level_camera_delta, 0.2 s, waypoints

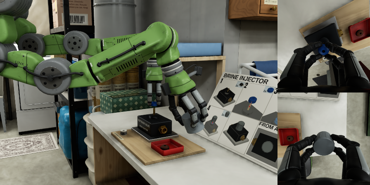R 155 228 753, 37 93 3, 42 -14 -90, 35, tips 18 -26 146, 18 25 146, -18 25 146, -18 -25 146. L 62 253 1087, 0 100 0, -1 0 -100, 7, tips 19 11 145, 18 -12 146, -18 -11 145, -18 10 145. Base. Camera 403, 0 19 98, 100 1 0

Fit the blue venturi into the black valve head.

R500500500500500500485t499516495i505475490m505476491r505525490 L500501499500500500493t500498499i500503499m500503499r500496499 B500500500
